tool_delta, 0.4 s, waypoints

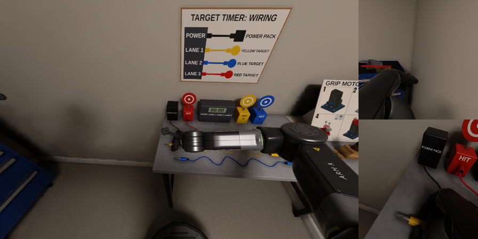R -33 507 360, -42 91 0, 11 5 99, 1, tips 18 35 105, 19 58 106, 6 44 71, -9 40 63, -21 39 56. L -480 127 249, -16 60 78, 93 36 -9, 96, tips 15 12 123, 21 -106 124, 4 -106 125, -13 -107 122, -28 -104 102. Base. Head 0 38. Camera 503, 0 67 74, 100 0 0

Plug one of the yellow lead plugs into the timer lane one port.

R496507465496503514499t500502499i500497499m500500495r500500496l500500497 L500500500 B500500500 E500500
